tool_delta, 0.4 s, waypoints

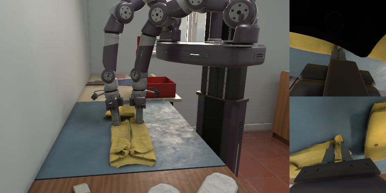R -127 385 1002, 16 99 -1, 6 0 100, 23. L -22 388 1023, 1 100 -5, -14 5 99, 5. Base. Camera 403, 0 25 97, 100 -1 0

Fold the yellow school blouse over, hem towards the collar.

R500494503501499500485 L499498504500500500495 B500500500
